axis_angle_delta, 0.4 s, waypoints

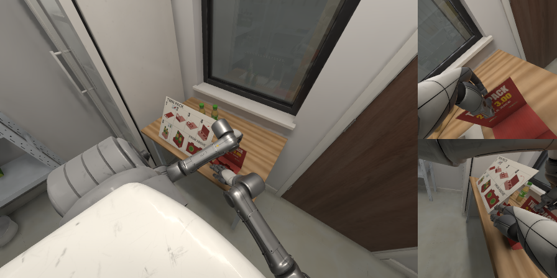R 363 241 101, -25 12 -96, 44 90 0, 40, tips 30 104 101, 29 155 104, 4 166 110, -19 156 105. L 582 326 149, 0 0 -100, -100 -1 0, 0, tips 19 -44 121, 19 -58 123, 7 -49 68, -11 -46 60. Base. Head 45 48. Camera 110 58 797, 47 47 -74, 71 -71 0

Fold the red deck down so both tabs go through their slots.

right position: 2.5 0.4 0.0; gripper: 4.0; thumb: 0.0 0.0 0.0; index: 0.0 0.0 0.0; ring: -0.1 0.0 0.0
left position: -0.1 0.1 -0.4; rotation: -0.51 0.86 -0.07 0.6; gripper: 0.0; thumb: 0.0 -0.5 -0.2; index: 0.1 0.5 -0.2; middle: 0.0 0.1 0.0; ring: 0.0 0.1 0.2
base: 0.0 0.0 0.0
head: -0.2 0.0
